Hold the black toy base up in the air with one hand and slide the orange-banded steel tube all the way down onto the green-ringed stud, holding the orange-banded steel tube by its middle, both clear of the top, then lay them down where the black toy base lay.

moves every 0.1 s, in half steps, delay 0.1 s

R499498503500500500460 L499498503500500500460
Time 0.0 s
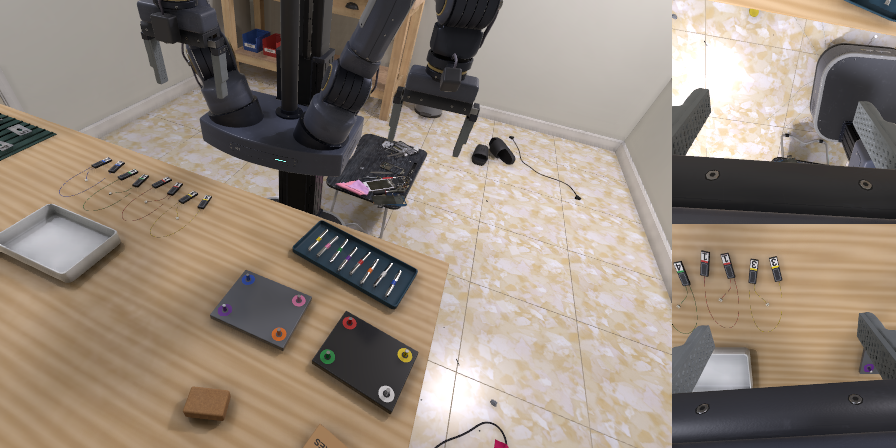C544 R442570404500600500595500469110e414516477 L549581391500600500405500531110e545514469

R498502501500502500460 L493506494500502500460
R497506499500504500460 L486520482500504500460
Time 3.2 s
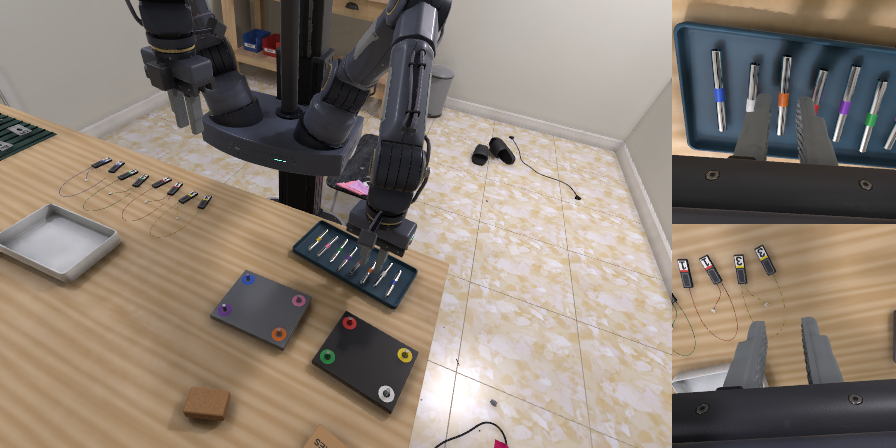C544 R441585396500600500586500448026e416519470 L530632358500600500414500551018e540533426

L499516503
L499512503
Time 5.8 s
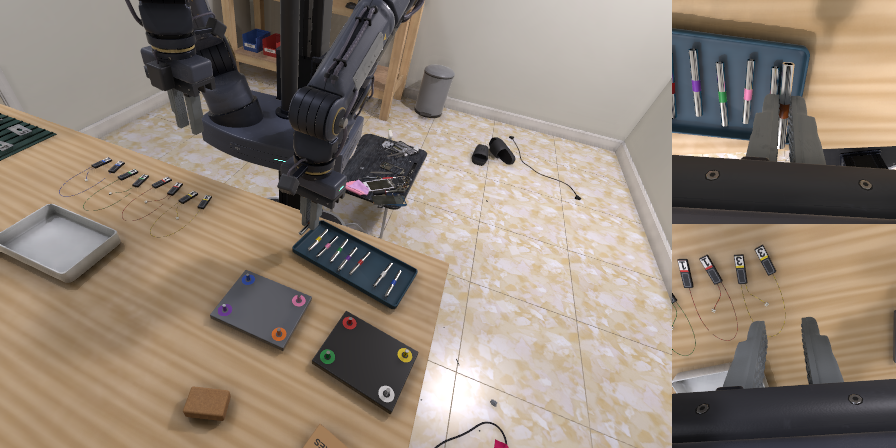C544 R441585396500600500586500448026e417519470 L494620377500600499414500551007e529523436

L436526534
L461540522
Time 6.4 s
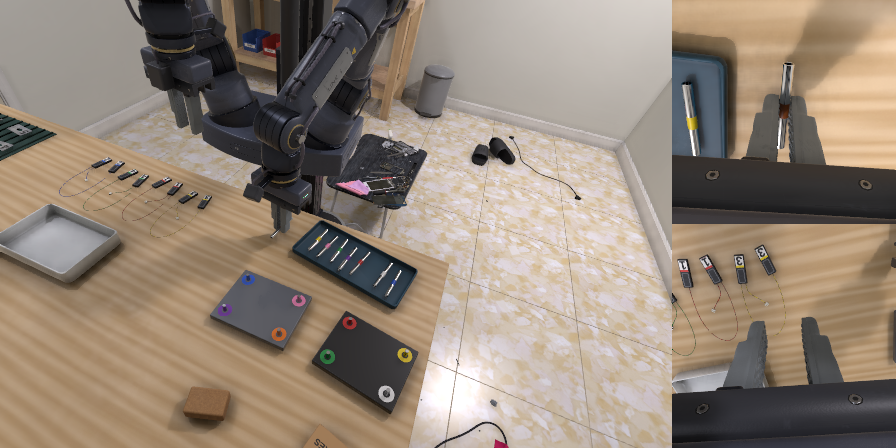C544 R441585396500600500586500448026e416519470 L484634382500600500414500552007e523526430

L501516502500500500517
L499506503
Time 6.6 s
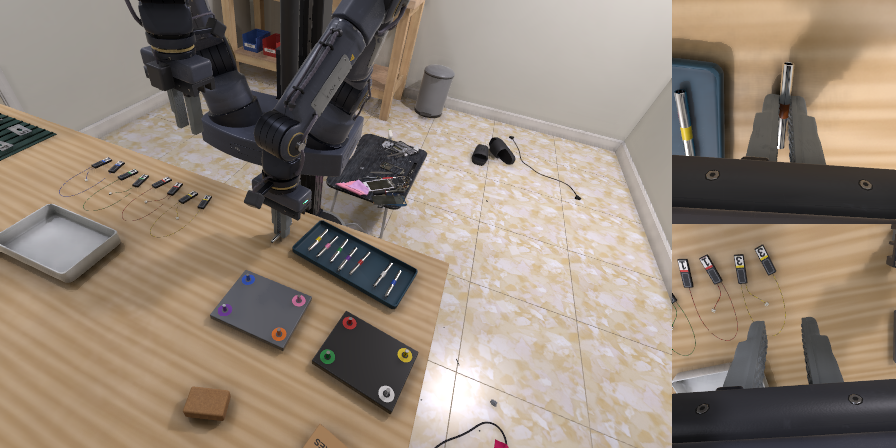C544 R441585396500600500586500448026e416519470 L484636382500600500414500552007e522527429

L499502503
hold
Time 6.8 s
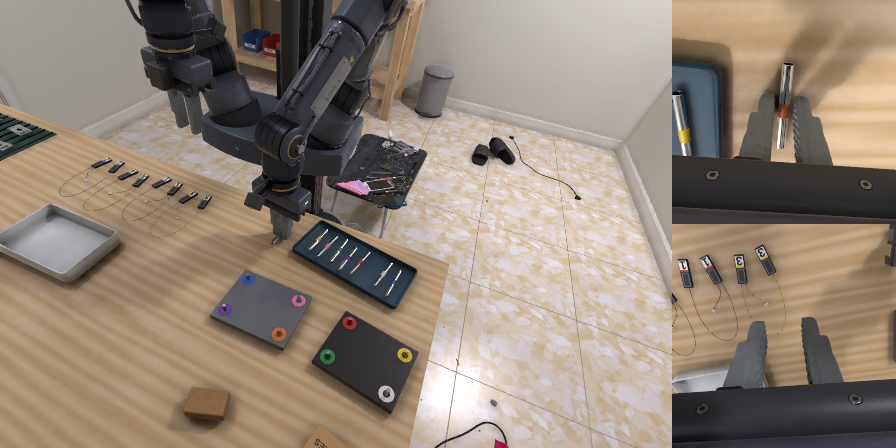C544 R441585396500600500586500448026e416519470 L484636382500600500414500551024e522527428

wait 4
L501500502
hold
hold
L501482502
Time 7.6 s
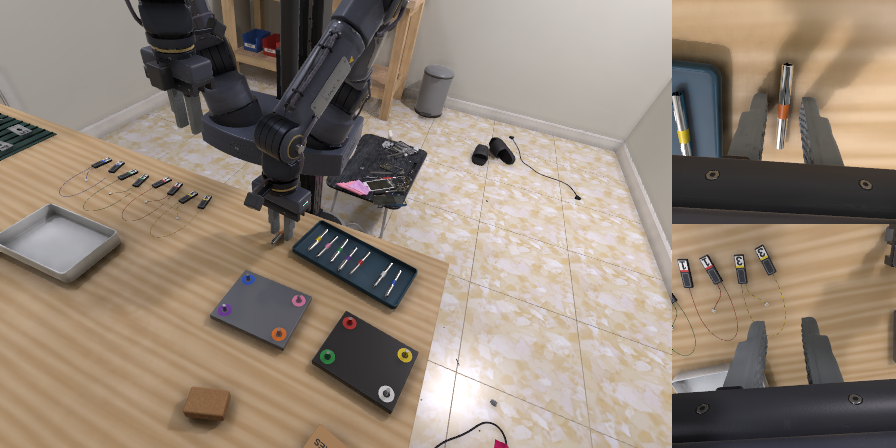C544 R441585396500600500586500448026e416519470 L484636382500600500414500552024e522527428

L501462502
L500442500
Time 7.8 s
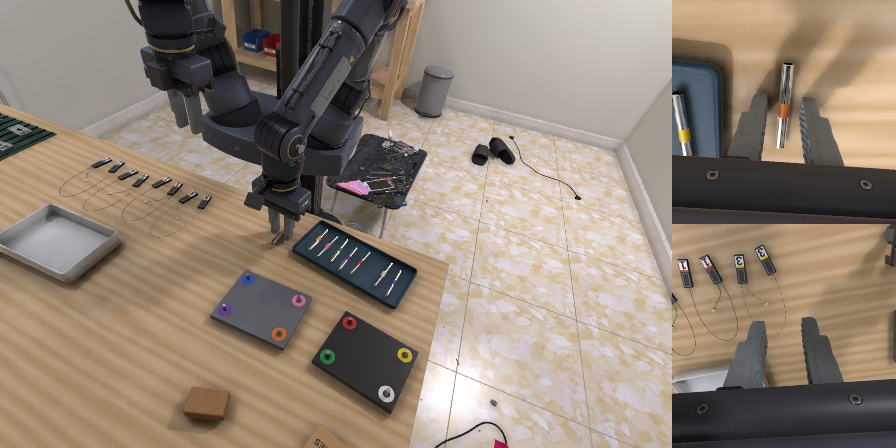C544 R441585396500600500586500448026e416519470 L484633382500600500414500551024e523526430

R503500501 L503434497
R516510496 L512436482
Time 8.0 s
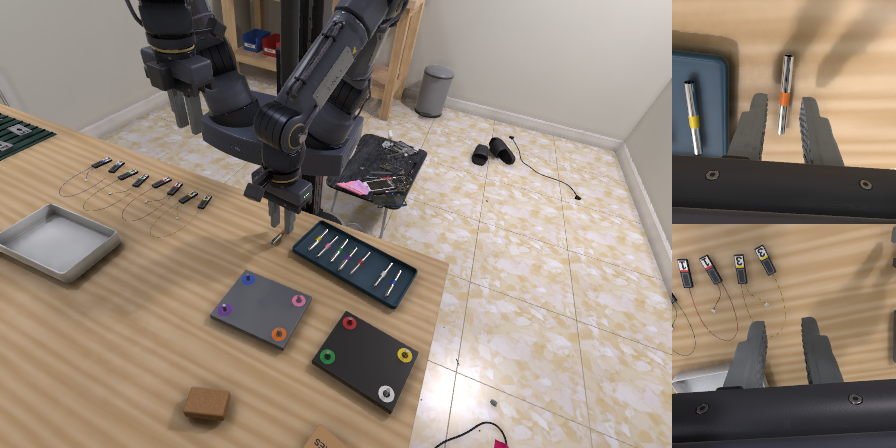C544 R441585396500600500586500448026e417520470 L484628382500600500414500551024e524524433

R533524491 L524446464500498500500
R552538485498500501500 L539462441500496500500
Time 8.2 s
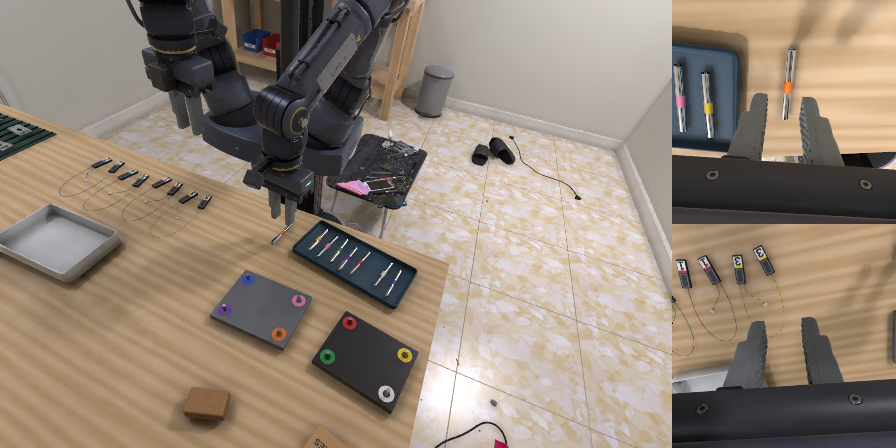C544 R445587395500600500586500448026e418521468 L487620378500600500414500551024e526523434

R566548482 L551474423e514524471
R571552478 L557484417500496500500
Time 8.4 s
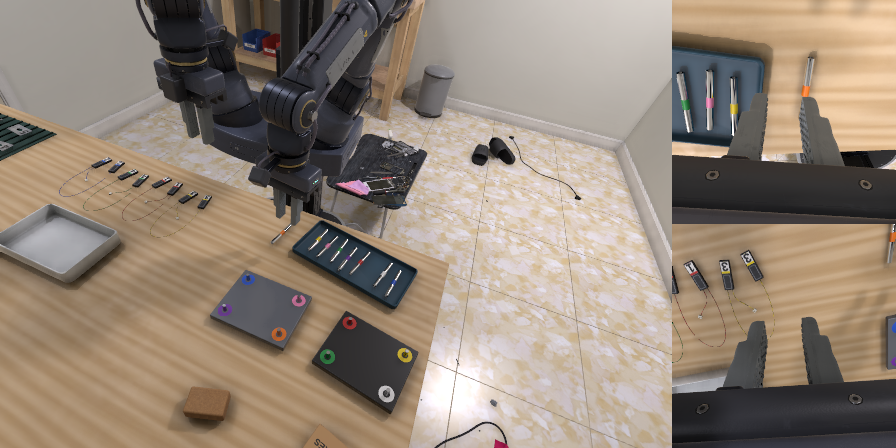C544 R452593393499600500586500448026e423523465 L492617369500600500413500550024e527525431

R575554476 L558486414
R579556477 L559486411499496498500
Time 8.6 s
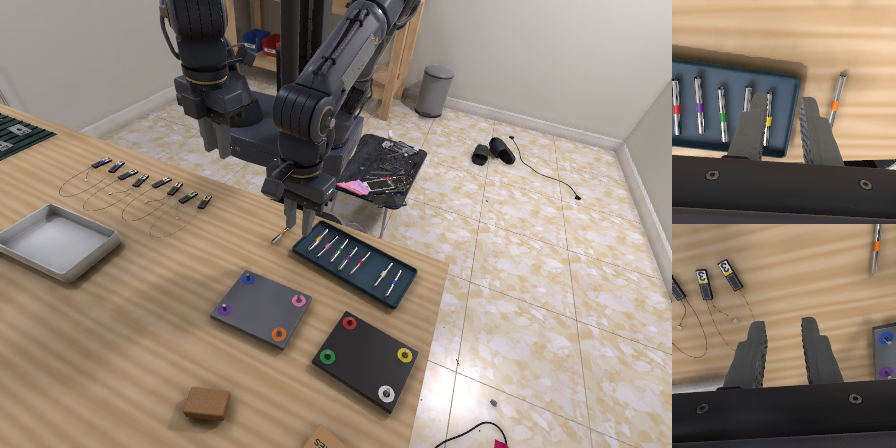C544 R457597390499600500586500448026e428526460 L497616362500600500413500549024e528529427

R577558478 L559486411499496498500
R573558477 L557488412498496501500
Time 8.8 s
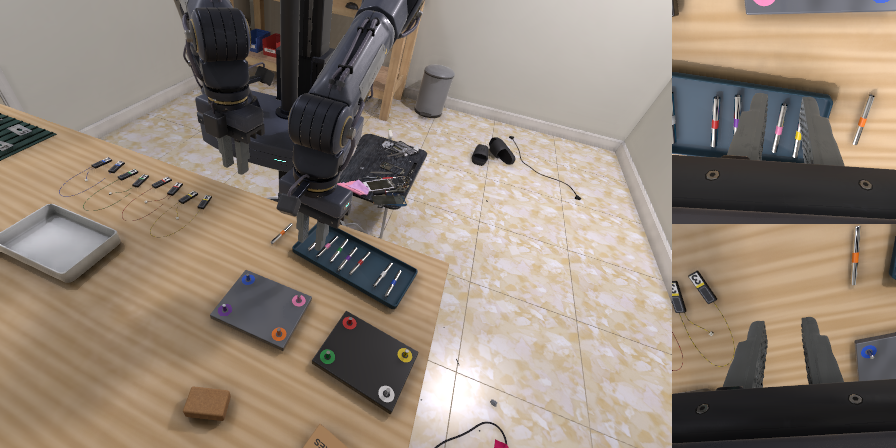C544 R468605387499600500586500448026e434531456 L505614350500600500412500547024e528534422

R567560479 L557494417498496501500
R562566482 L552508421497496499500
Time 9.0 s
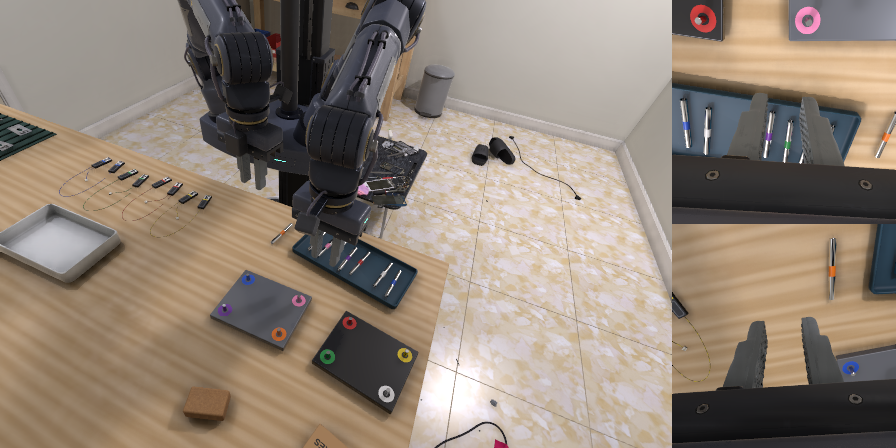C544 R474610385499600500586500448026e439536452 L510614343499600500412499547024e528540416

R550566484 L542524433499496498500
R535566490 L530538451
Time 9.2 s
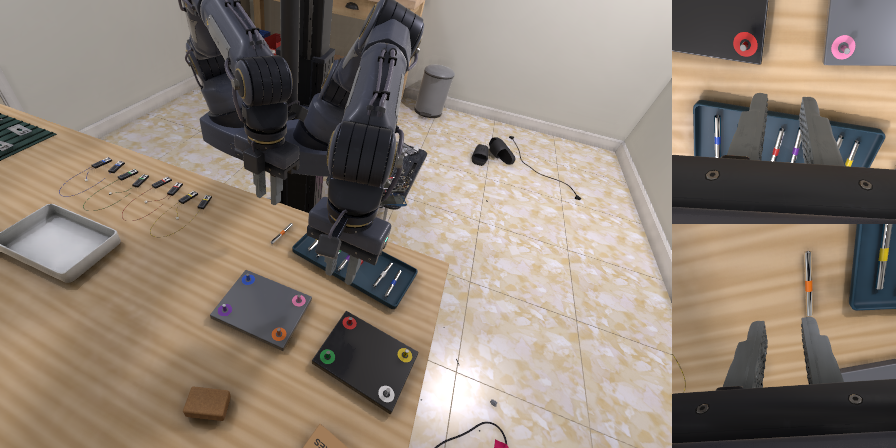C544 R481619383499600500586501448026e443542449 L516616333500600500411500545024e527548411

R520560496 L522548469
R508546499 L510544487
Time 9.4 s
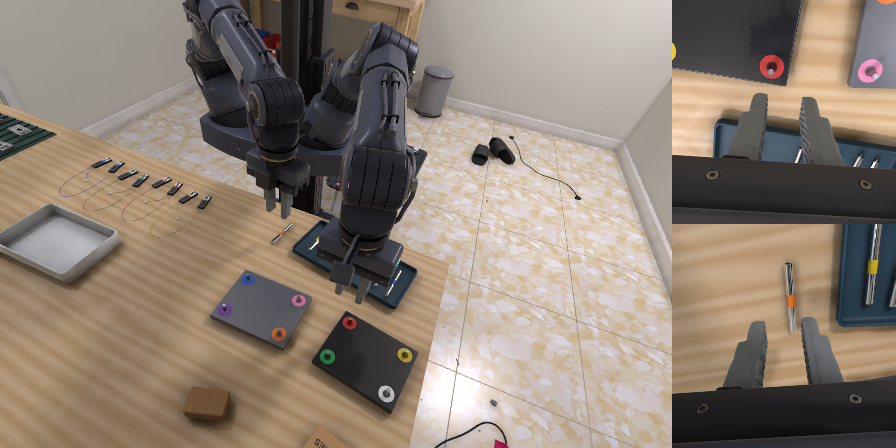C544 R484624382499600500586501448026e446545447 L518620330500600501411500545024e527554407

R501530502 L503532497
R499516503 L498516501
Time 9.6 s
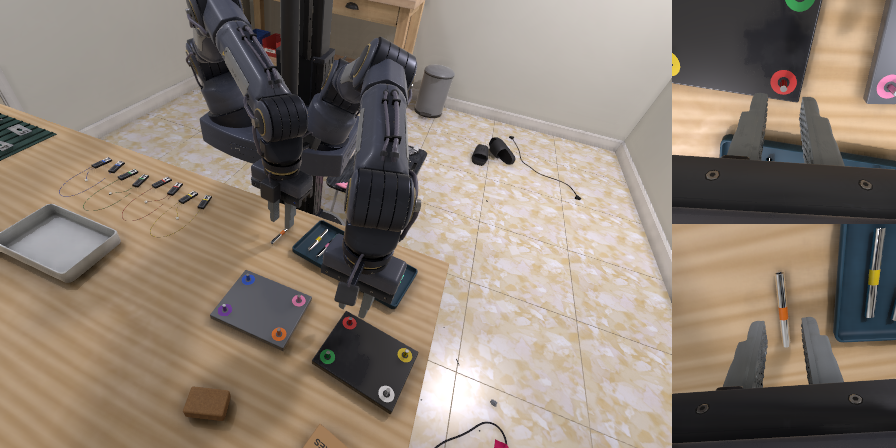C544 R484629382499600500586500448026e446546446 L519625329500600500411500545024e527556406

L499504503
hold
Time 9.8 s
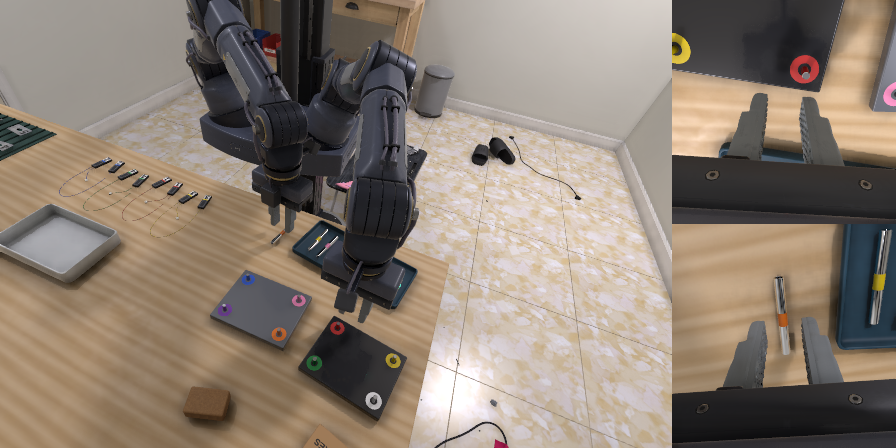C544 R484630382500600500586500448026e446547446 L519626329500600500411500545024e527556406

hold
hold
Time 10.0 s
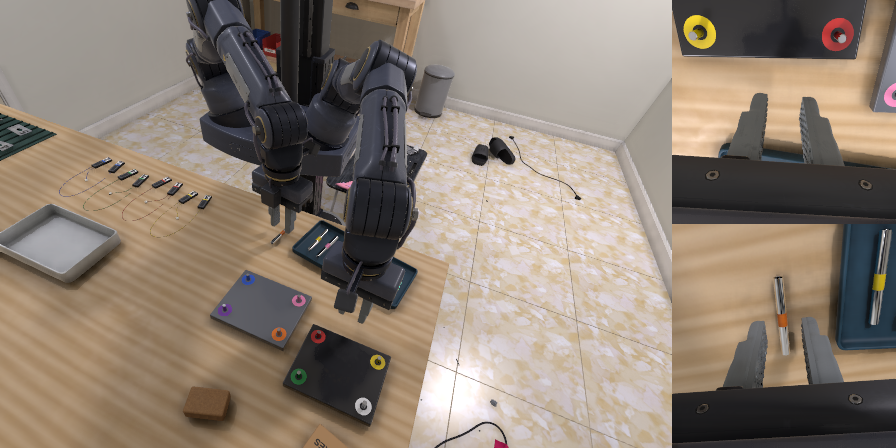C544 R484630382500600500586500448026e446547446 L519626329500600500411500545024e527556406

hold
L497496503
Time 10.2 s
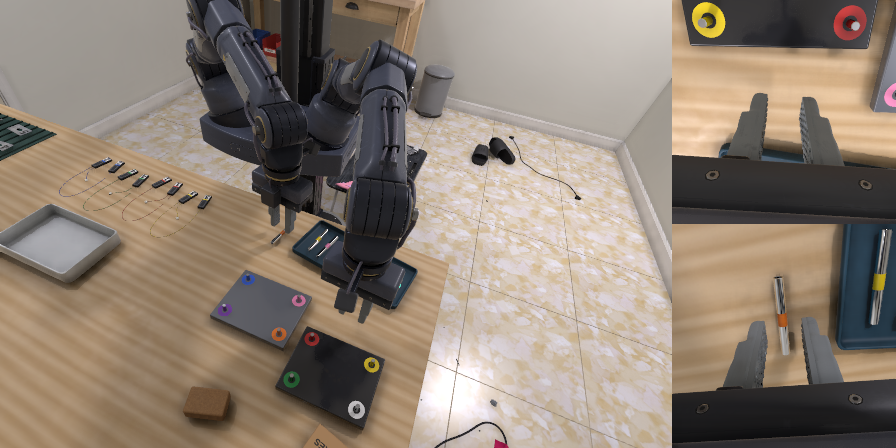C544 R484630382500600500586500448026e446547446 L519626329500600500411500545024e527556406

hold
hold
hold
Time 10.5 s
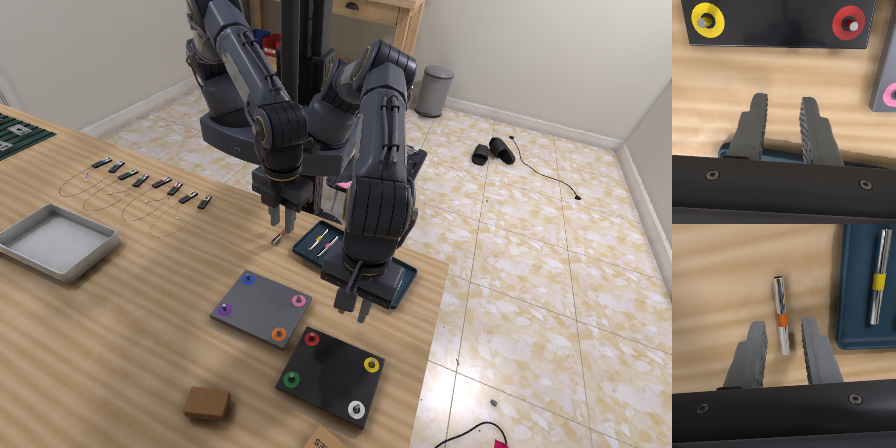C544 R484630382500600500586500448026e446547446 L519626329500600500411500545024e527555406

L483498496496494501500
L465496488493490503500
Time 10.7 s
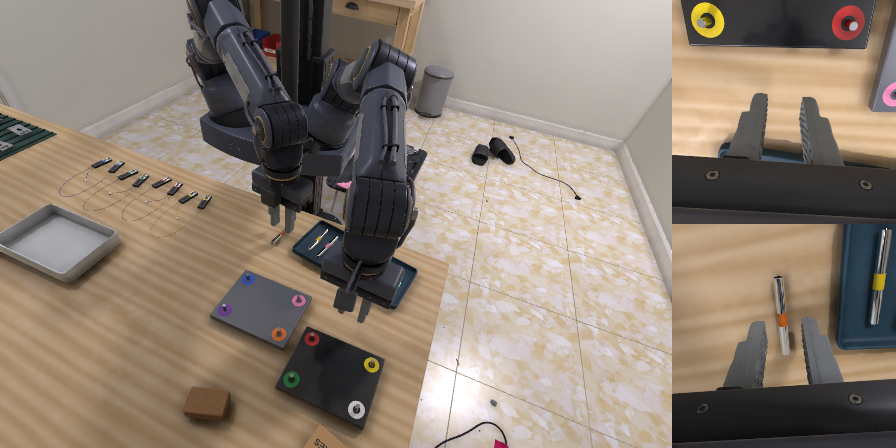C544 R484630382500600500586500448026e446547446 L517626328499600498409500542024e527555406

L449496480491486504500
L443496476491484504500
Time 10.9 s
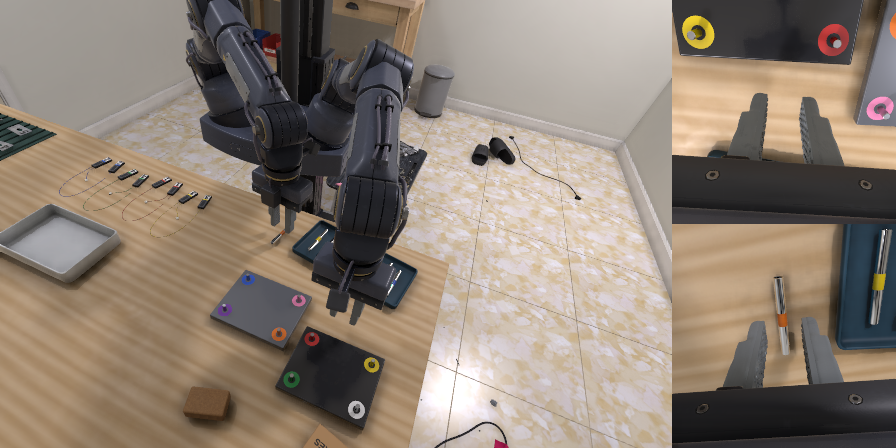C544 R484630382500600500586500448026e446547446 L513626326498600496408500539024e524556406

L445500477491486504500
L454506482493488503500
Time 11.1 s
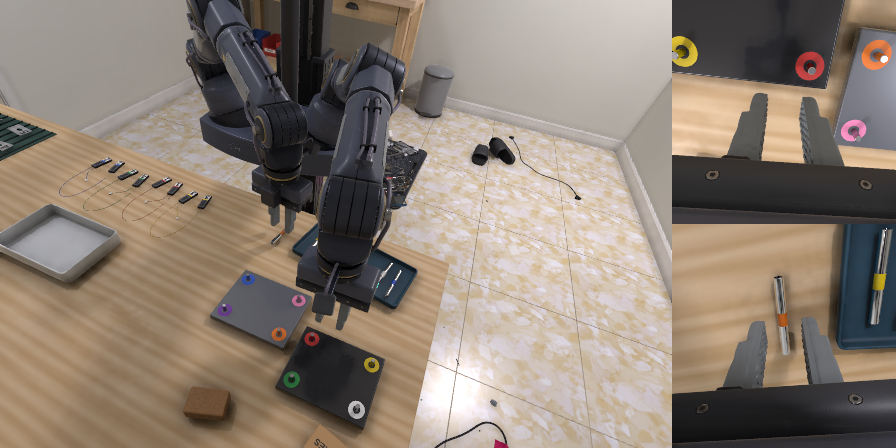C544 R484630382500600500586500448026e446547446 L507626323497600493406500534024e521558405

R497504503 L472512490494492502500
R498512505 L485520495
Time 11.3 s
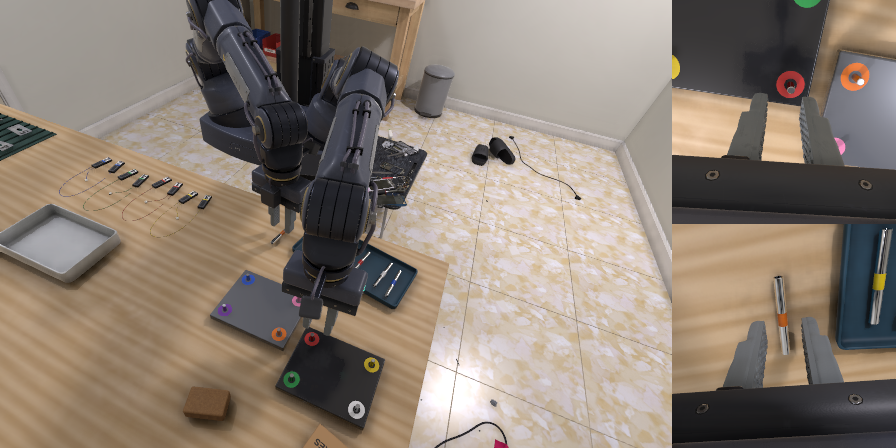C544 R484631382500600500586500448026e446547446 L503628321497599490405500530024e519559404

R498520505 L495520498498498501500
R499522503 L498520501
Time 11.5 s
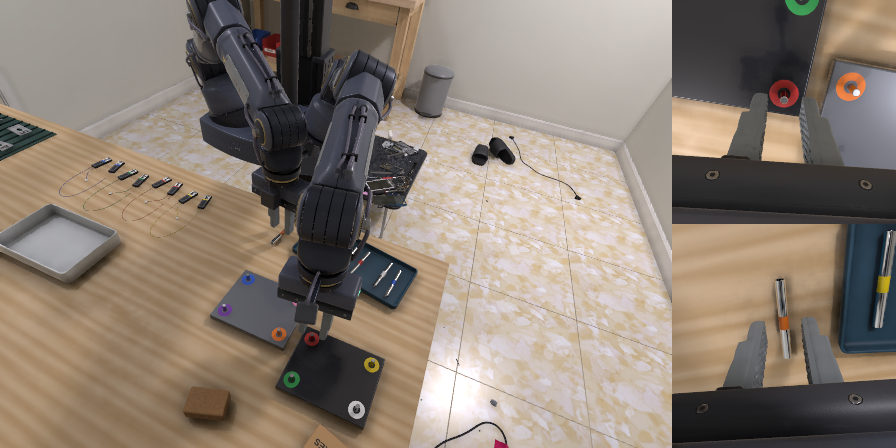C544 R484633382500600500586500448026e446547446 L503630321497599490405500530024e519560404

R498518501 L499514503
R499512503 L499510503
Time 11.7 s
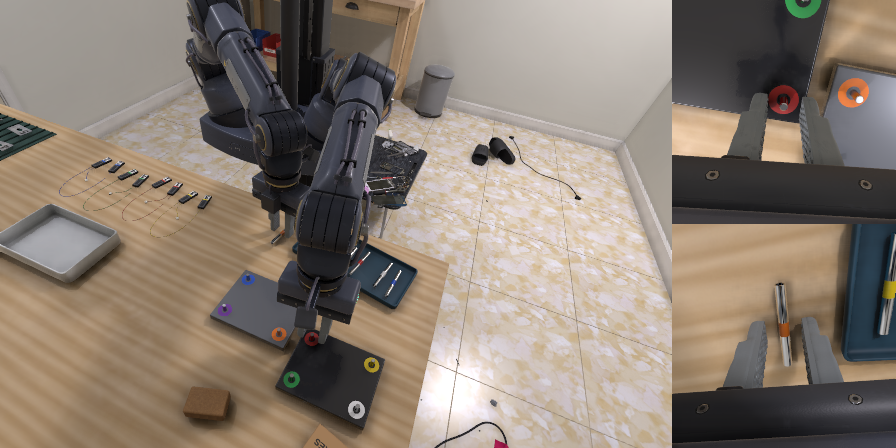C544 R484635382500600500586500448026e446548445 L503632321497599490404500530024e519561403

R499506503499500498500
hold
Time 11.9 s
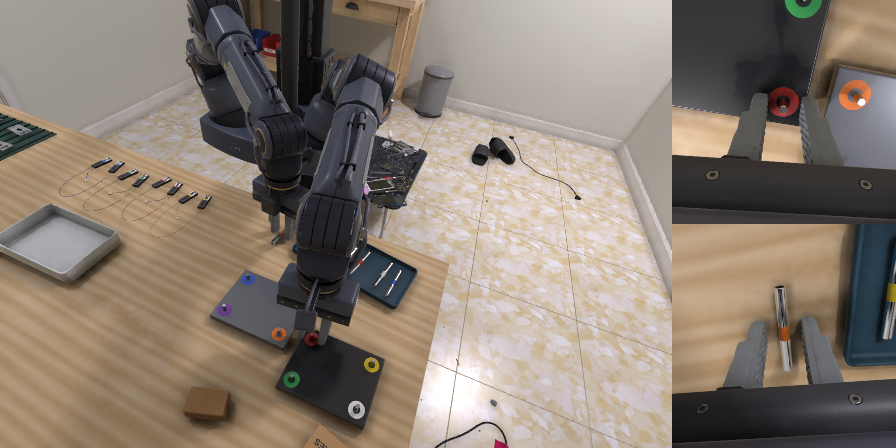C544 R484636382500600500586500448026e446548445 L503632321497599490404500530024e519561403

hold
R499498503500500500474 L499500503500500500476
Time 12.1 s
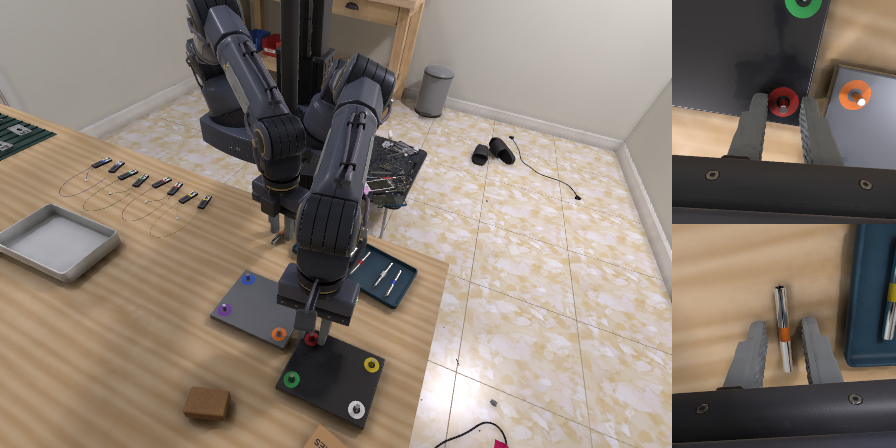C544 R484636382500600500586500448026e446548445 L503632321497599490404500529024e519561403

hold
L499502503
hold
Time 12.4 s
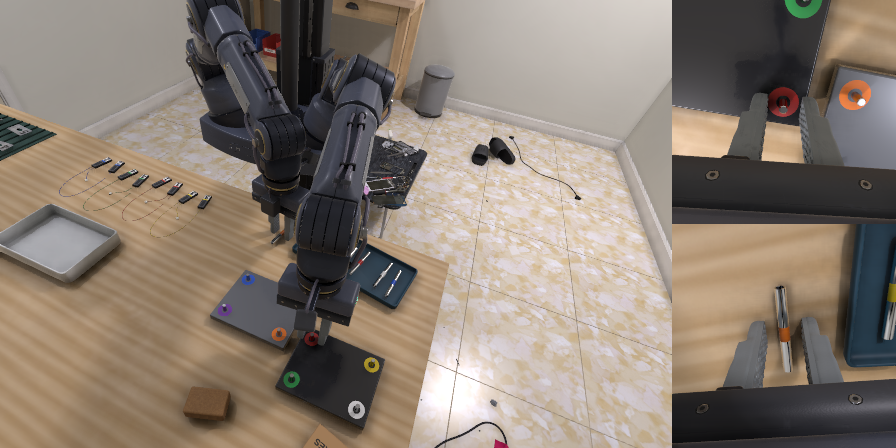C544 R484636382500600500586500448009e446548445 L503632321497599490404500529008e519561403

L499502503
hold
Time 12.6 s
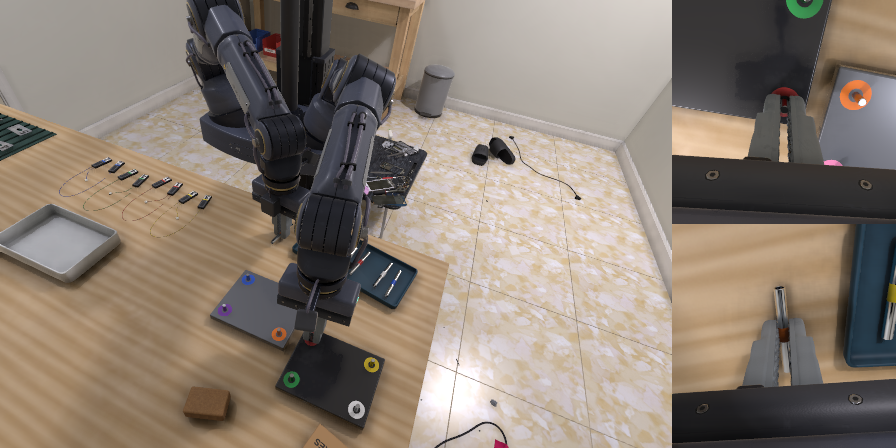C544 R484636382500600500586500448007e446548445 L503632321497599490404500529005e519561403

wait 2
R499486503 L499490503
R499470503 L499474503
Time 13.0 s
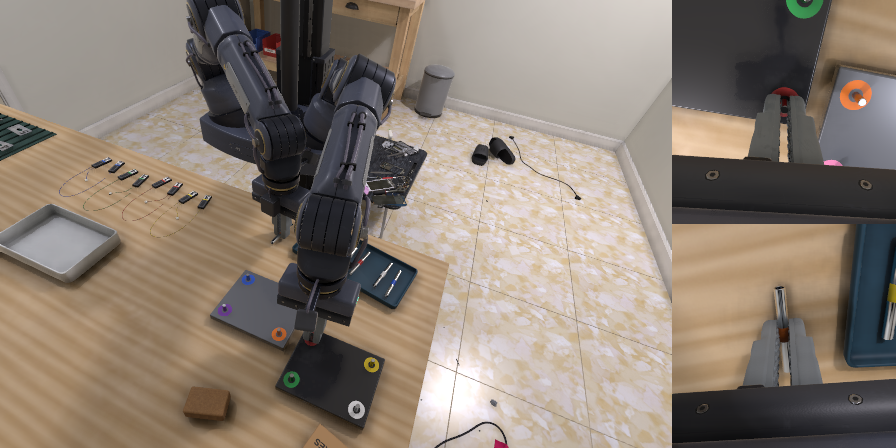C544 R484635382500600500586500448007e446548445 L503632321497599490404500530005e519561403

R501456502501502497500 L499456509500502500500
R502450499502504495500 L502444516
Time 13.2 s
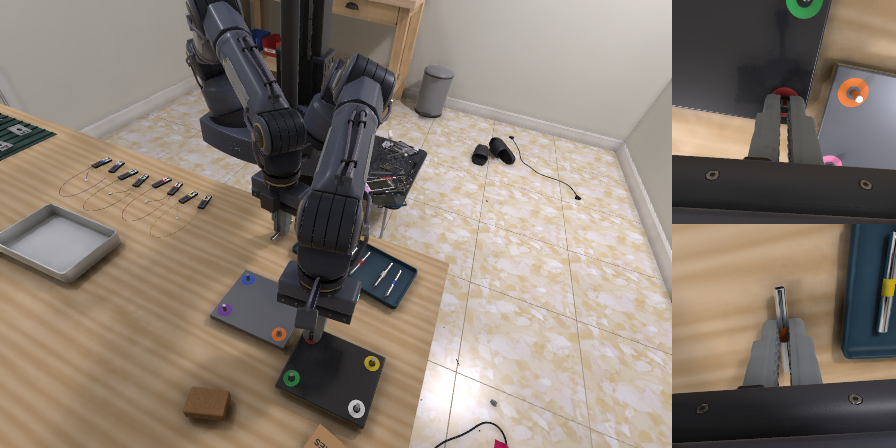C544 R484630382501600500585499448007e446546446 L503627322496599491405499530005e519560404

R503450497504506490500 L508438531499504498500
R505454496505510485500 L513436542499508498500
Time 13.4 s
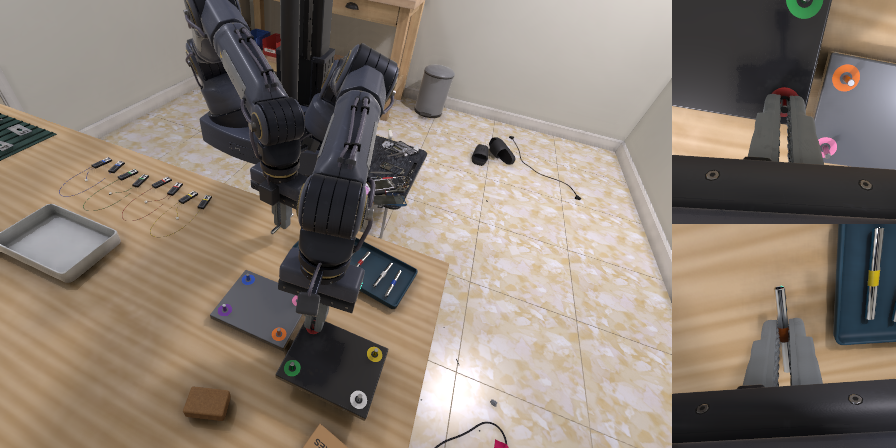C544 R485626381504600501584497446007e444546446 L504622324497599491405500531005e520554406

R508462493507514480500 L517434558498510501500
R513468488509516475500 L520434572500512500500
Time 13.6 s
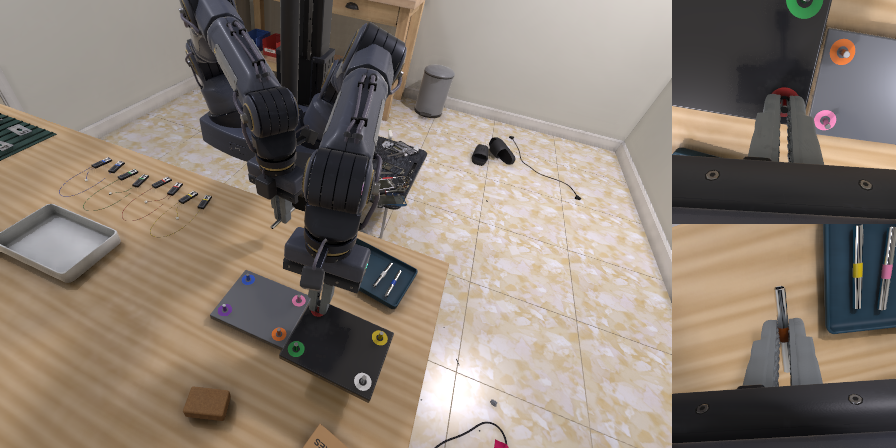C544 R486621380511599503581493442007e442545446 L505616329496599490406500535005e524546412

R513474488511518470500 L524440581500512500500
R514474486511520468500 L524446585500514500500
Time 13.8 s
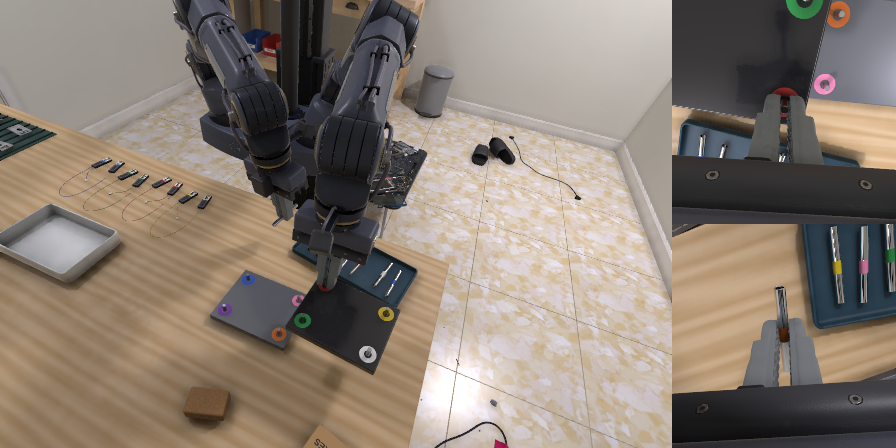C544 R487618378525597507574486435007e438547444 L509608340495599490408500540005e528537419

R514474486511520470500 L527454588500514500500
R514474486511520470500 L528458590499516498500
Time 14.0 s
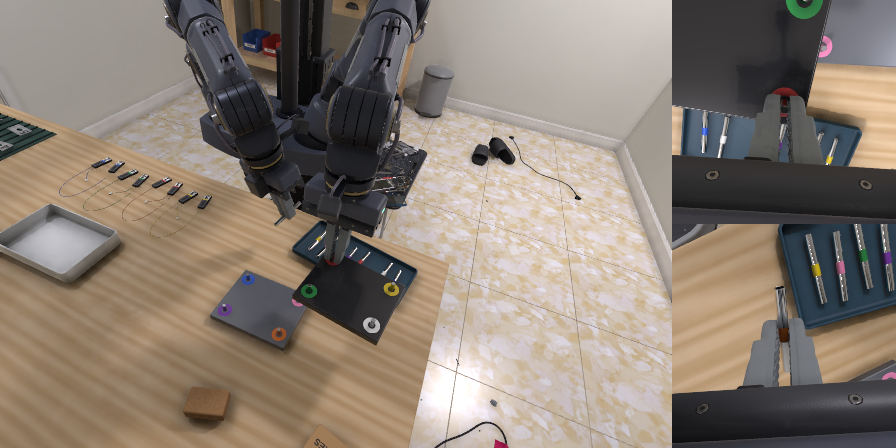C544 R489615376536593509567481429007e435548442 L512604349495599490411500545005e532529428

R512474487511520470500 L525468585502514499500
R511472485511520470500 L522476575502512499500
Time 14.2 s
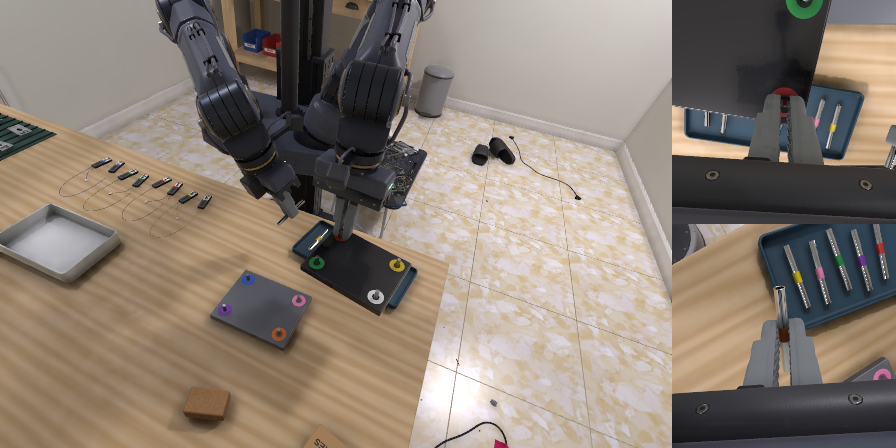C544 R490613375547588510559477423007e432550440 L514601358494599491413500550005e536524436

R513474484511520470500 L517482564500510500500
R513472484509520468500 L514486550500508500500
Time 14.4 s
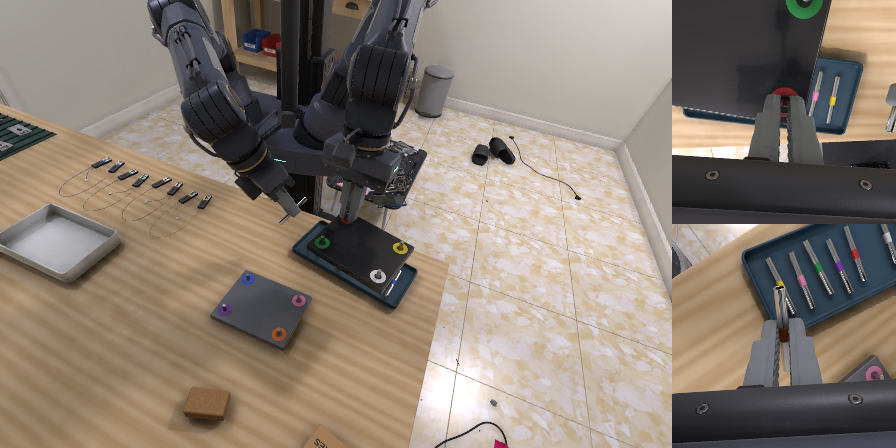C544 R492610373557582509551474418007e429551439 L516599364494599491415500553005e538521442

R510470483509520468500 L508490529
R510470483511520470500
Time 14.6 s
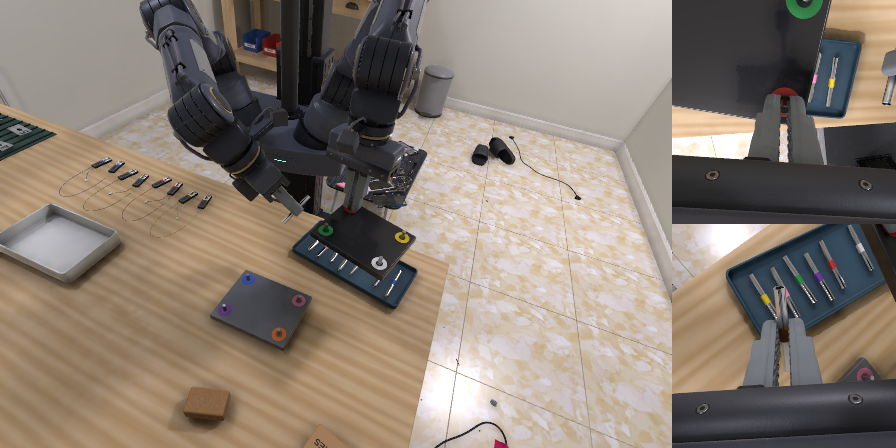C544 R493608371564576508544472414007e425552438 L517599366494599491416500554005e539520445

R512472482511520470500
R512470482511520468500
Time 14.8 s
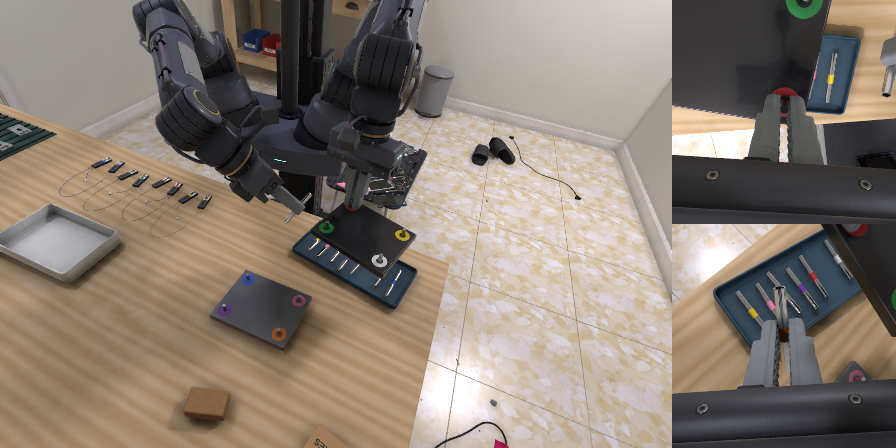C544 R494605369573568506534472410007e422553438 L517599366494599492416499554005e539520445

R510470483511520470500
R509470484511520470500
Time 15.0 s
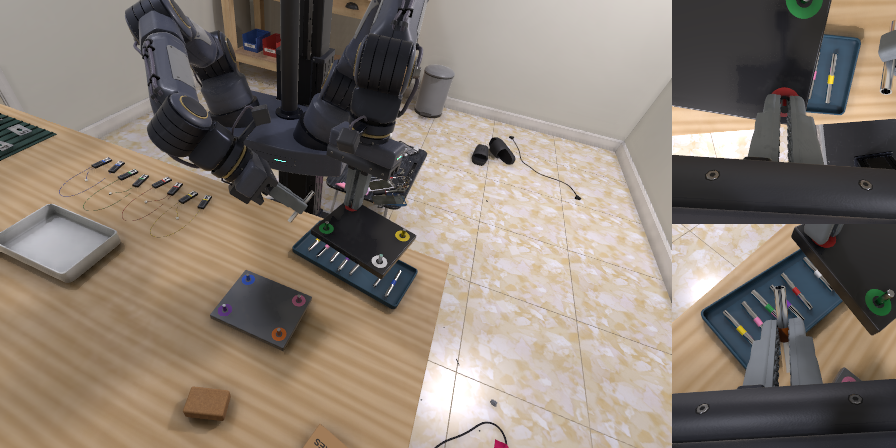C544 R496602367580559503524473407007e419554437 L517599366494599492416499554005e539520445

R510470481511520470500
R507468480511522468500
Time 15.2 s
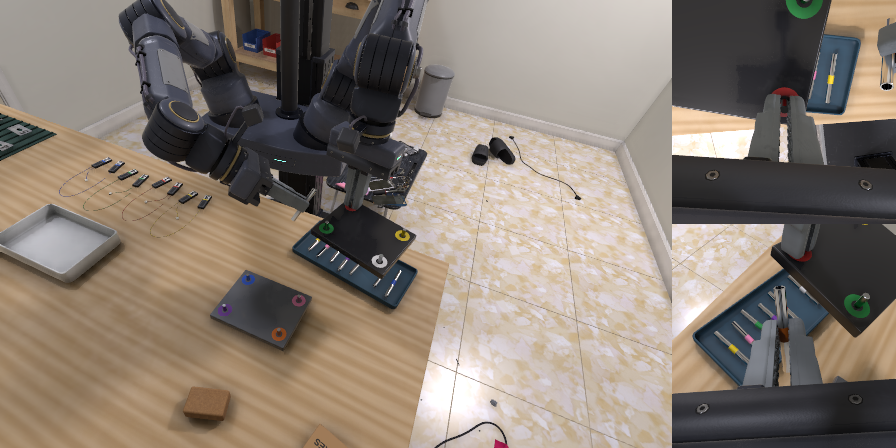C544 R497599365587550499514474404007e416556437 L517599366494599492416499554005e539520445

R508470482511520470500
R508468482511520468500
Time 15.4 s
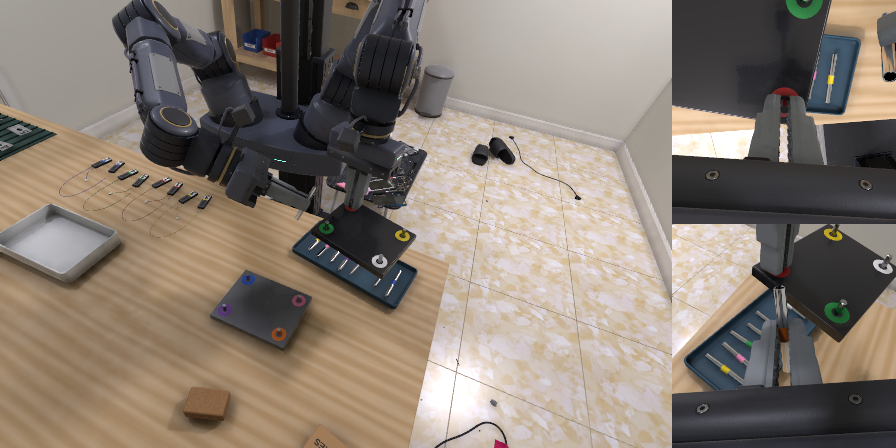C544 R498595362592537493502479402007e413557436 L517599366494599492416499554005e539520445

R508468482510520470500
R508470482510520470500
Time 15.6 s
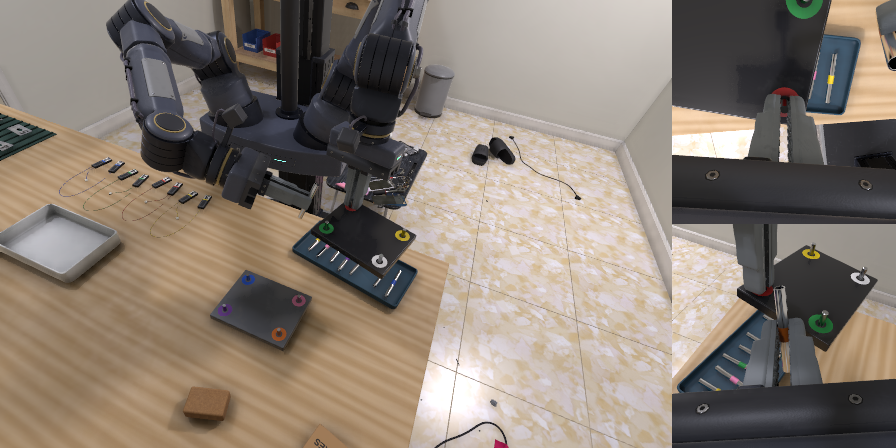C544 R499593360595530489495481402007e411558436 L517599366494599492416499554005e539520445

R507468480511520470500
R505470481511520470500
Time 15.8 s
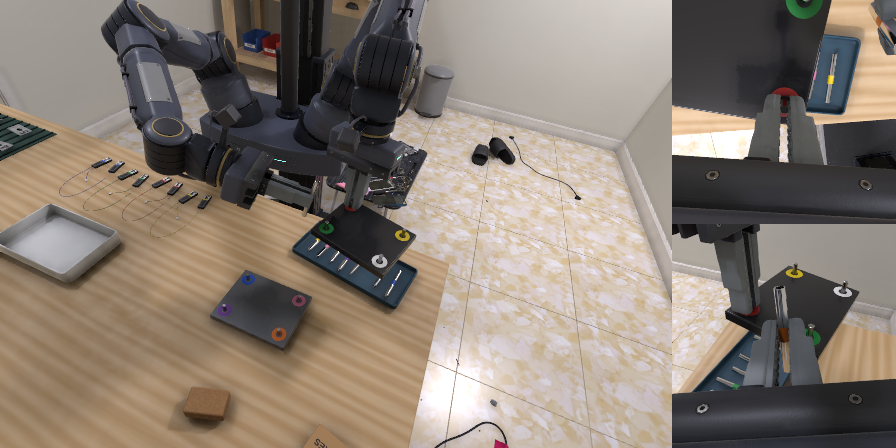C544 R500589358597520483485487402007e408560436 L517599366494599492416499554005e539520445

R503472481510518472500
R502474484509518475500 L499496503497502499500
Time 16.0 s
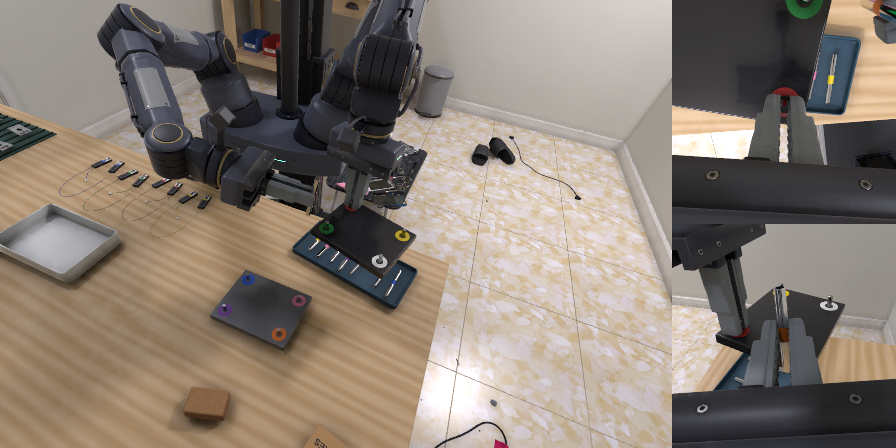C544 R500587355597511477478493403007e406561435 L517599366494599492416499553005e539520445

R504478488506514478500
R501484493504510483500
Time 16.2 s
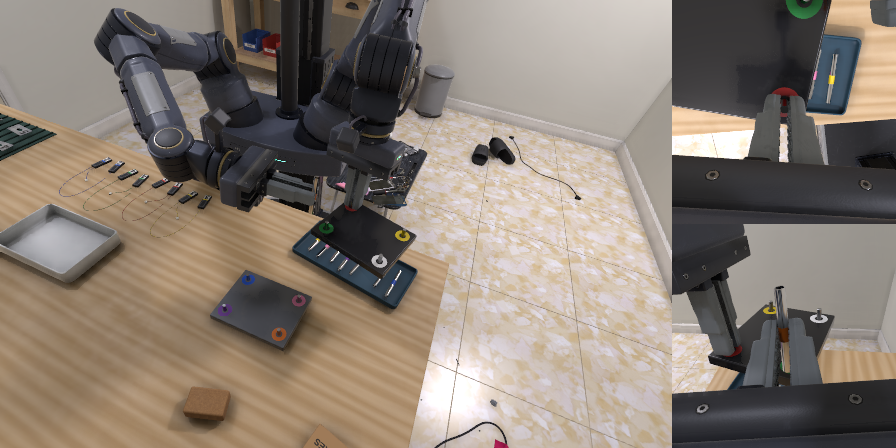C544 R501584353596502471471498404007e404563435 L517598366494599491416500554005e539520445

R500490496503506490500
L499498503
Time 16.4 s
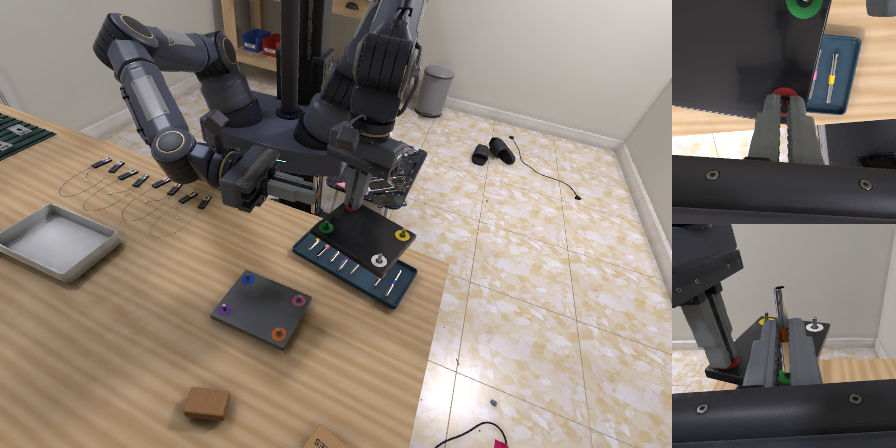C544 R501583353595500469469500405007e403565435 L517598366494599491416500554005e539520445

hold
hold
R507500501
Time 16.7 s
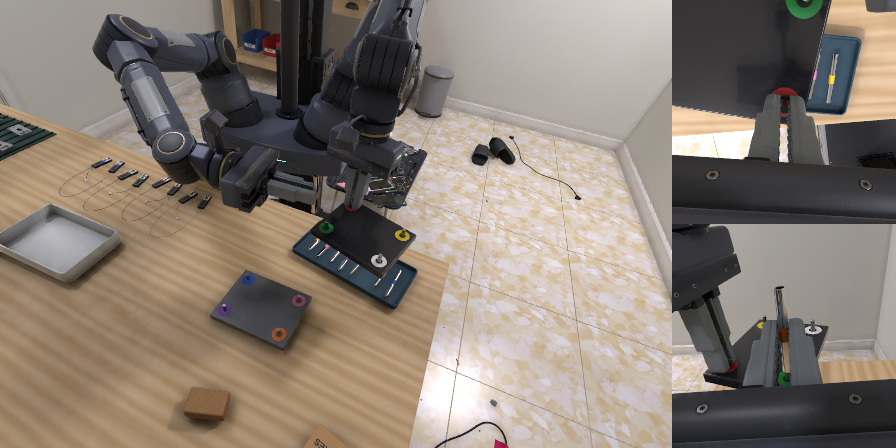C544 R501583353595500469469500405007e403565435 L517599366494599491416500554005e539520445

R518502497502500499500
R524506495
